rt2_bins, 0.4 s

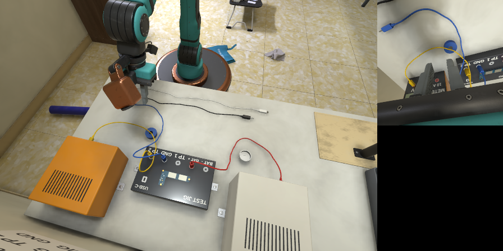R 686 -10 144, 26 -1 -97, 3 100 0, 26. Camera 998 235 607, -48 -13 -87, -25 97 -1

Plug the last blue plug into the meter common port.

0 116 108 118 124 97 43 195
